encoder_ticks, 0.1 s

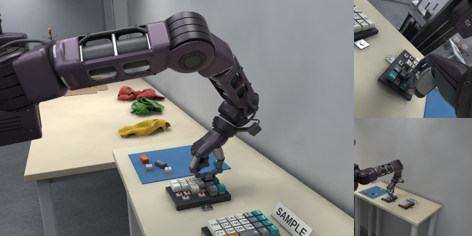R joints 105 29 -145 75 146 -81 -149, 448 -210 37, 0 1 -100, -97 25 0, 7, tips 15 25 90, 15 51 92, 6 38 53, -8 35 47, -18 35 42. Torso joints 672. Base. Camera -20 -859 428, 50 82 -29, 85 -53 -4
3243,2378,397,2897,3709,1131,354,7,15,25,90,15,51,92,6,38,53,-8,35,47,-18,35,42,672,0,0,2048

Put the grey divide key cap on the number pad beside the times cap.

3236,2374,397,2896,3703,1134,355,0,15,30,88,16,45,89,6,37,54,-9,36,46,-18,35,42,672,0,0,2048
